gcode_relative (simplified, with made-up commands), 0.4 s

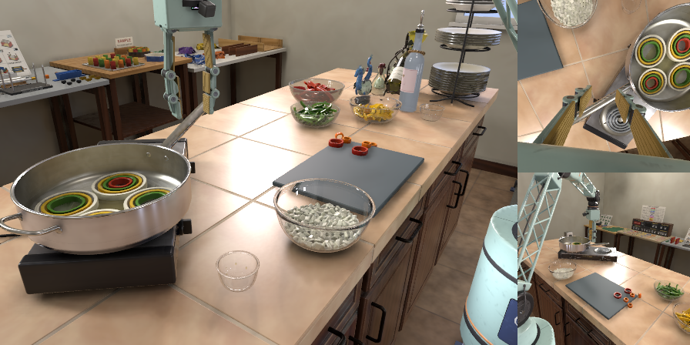R 378 -744 241, 1 -1 -100, 92 -39 1, 62. Base. Camera 1004 -106 493, -73 -53 -43, -59 81 0

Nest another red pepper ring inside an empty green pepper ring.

G91 G1 X-88.3 Y22.5 Z-19.8 A0.1 B0.0 C12.7 S62.3
